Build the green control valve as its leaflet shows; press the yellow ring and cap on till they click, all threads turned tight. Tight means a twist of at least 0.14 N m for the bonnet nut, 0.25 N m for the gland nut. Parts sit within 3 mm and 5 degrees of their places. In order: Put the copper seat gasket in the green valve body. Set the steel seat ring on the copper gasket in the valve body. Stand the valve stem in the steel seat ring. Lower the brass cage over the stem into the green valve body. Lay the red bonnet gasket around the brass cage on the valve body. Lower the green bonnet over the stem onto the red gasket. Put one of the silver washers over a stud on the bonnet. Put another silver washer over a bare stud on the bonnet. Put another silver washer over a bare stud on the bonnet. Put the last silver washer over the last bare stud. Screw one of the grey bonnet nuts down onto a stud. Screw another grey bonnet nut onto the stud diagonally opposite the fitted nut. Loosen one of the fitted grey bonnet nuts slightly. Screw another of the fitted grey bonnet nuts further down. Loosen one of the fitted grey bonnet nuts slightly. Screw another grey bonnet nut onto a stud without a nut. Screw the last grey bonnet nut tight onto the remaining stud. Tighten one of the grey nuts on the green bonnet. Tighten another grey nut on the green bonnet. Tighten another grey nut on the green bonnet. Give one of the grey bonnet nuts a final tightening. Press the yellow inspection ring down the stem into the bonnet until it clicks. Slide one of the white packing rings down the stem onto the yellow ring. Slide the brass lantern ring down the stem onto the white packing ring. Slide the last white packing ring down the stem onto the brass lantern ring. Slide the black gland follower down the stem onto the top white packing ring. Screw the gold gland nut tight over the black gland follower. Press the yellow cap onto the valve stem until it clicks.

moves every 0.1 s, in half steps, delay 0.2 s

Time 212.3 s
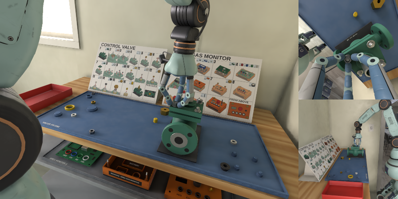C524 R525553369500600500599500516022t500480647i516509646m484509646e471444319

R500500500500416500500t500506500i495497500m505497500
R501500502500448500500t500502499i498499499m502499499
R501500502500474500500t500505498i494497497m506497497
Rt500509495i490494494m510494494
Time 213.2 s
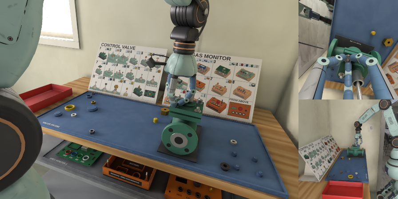C524 R525553369500600500554500584012t500485646i512507645m489507645e471444319

R502498499500548500500
R500498500500578500500
R500498500500596500500i488495494m509492494
R501498502500600500500
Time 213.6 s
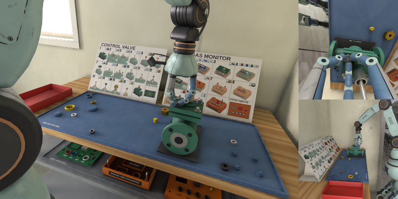C524 R525553369500600500573500569012t500484646i513505646m490508645e471444319

R501498502498598501500
R501498502498582501500t500506497i493497497m505495497
R499500503500546500500t500501500i499499500m502499500
R498500501502508499500t500498500i502501500m500501500
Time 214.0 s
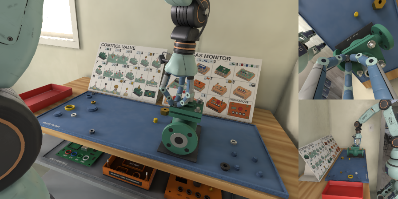C524 R525553369500600500600500503012t500484646i512506645m489507645e471444319

R500500500500474500500t500496500i504502500m498502500
R500500500500446500500t500494500i506503500m495503500
R501500502500418500500i506503501m493504500
R500500500500402500500t500505500i497499501m503497500
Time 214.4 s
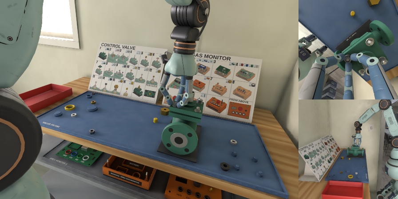C524 R525553369500600500600500505018t500481646i515508646m487509646e471444319

R500500500500396500500t500505500i496499501m503497501
R500500500500408500500t500505500i495498500m503497500
R500500500500438500500t500501500m502499500
R500500500500482500500t500505498i495497497m505497497
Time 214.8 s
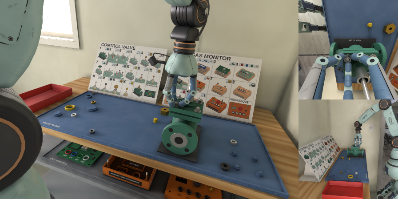C524 R525553369500600500571500570018t500482647i515508647m486508647e471444319

R500500500500534500500t500508496i490494495m510495495
R500500500500574500500i491495495m508495495
R500500500500596500500m507495496
R500498500500602500500t500507497i491496495
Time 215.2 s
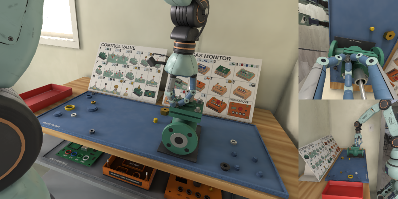C524 R525553369500600500572500569013t500484646i513507646m489507646e471444319

R500498500500600500500t500508496i490495494m508494495
R499500503500580500500t500505498i494497497m505496497
R499500503500546500500t500501500i499499500m501499500
R501498502500510500500t500498500i502501500m499501500
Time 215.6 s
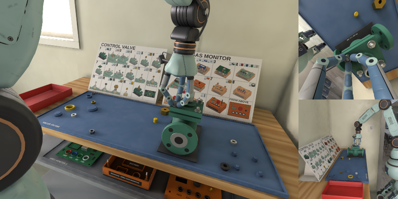C524 R525553369500600500600500503013t500484646i512507646m489507646e471444319

R501500502500476500500t500496500i504502500m497502500
R500500500500444500500t500494500i506503500m495503500
R500500500500418500500t500495500i506503501m493504500
R500500500500400500500t500505500i497499501m503498501
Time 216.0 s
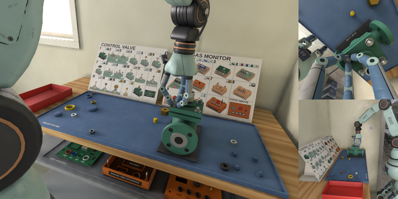C524 R525553369500600500600500504019t500481646i515508646m486509646e471444319

R500500500500396500500t500508500i496498500m503498500
R500500500500408500500t500505500i495498500m504497500
R500500500500436500500t500499500i495497500m505497500
R500500500500480500500t500504498i496497498m504497498
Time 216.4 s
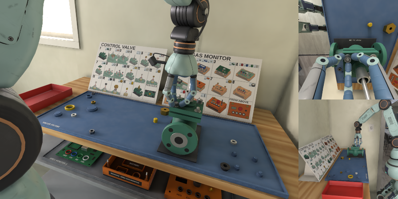C524 R525553369500600500571500570018t500482647i515508647m485509647e471444319

R500500500500536500500t500509496i491495494m508495495
R500500500500576500500i491495494m508495495
R500500500500596500500
R500498500500602500500m506495496
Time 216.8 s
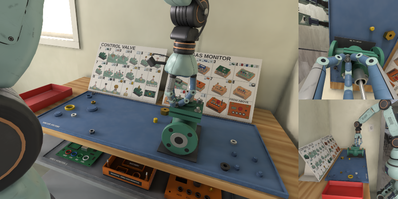C524 R525553369500600500566500575014t500483647i513507646m488507646e471444319

R500498500500600500500i491496496
R499500503500580500500t500504498i495498498m504497498
R499500503500546500500t500501500i499500500m501499500
R501498502500508500500t500498500i502501500m499501500
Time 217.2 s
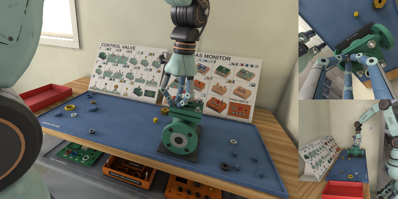C524 R525553369500600500600500503014t500484646i513507646m488508646e471444319

R501500502500474500500t500496500i504501500m497501500
R500500500500446500500t500494500i506503500m494503500
R500500500502418499500t500495500m494503500
R500500500502400499500t500505500i496498500m503498500
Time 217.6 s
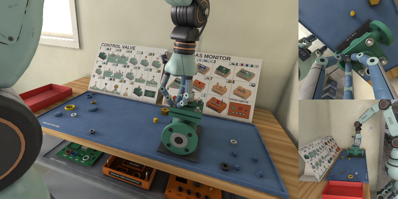C524 R525553369500600500600500499018t500481647i514508646m486509646e471444319

R500500500500396500500t500508500i496498500m503498500
R500500500500408500500t500505500i496498500m504497500
R500500500500438500500t500500499i496498500m504497500
R500500500500468500500i496498500
